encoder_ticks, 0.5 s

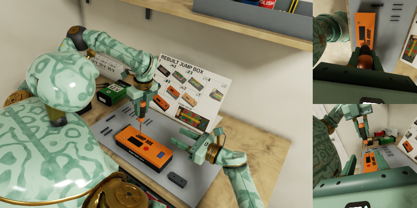R joints 75 64 -75 109 -31 62 -109, 432 -125 222, -12 99 -6, 99 12 -1, 50. L joints 129 20 -99 106 149 -105 19, 412 48 244, 0 4 -100, 99 -11 0, 29. Torso joints 284. Base. Camera -56 -440 804, 59 52 -61, 69 -72 5
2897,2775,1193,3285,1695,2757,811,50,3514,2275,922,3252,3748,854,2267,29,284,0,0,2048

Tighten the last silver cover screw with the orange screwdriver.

2896,2775,1193,3285,1695,2757,811,50,3625,2156,769,3141,3813,999,2758,0,284,0,0,2048
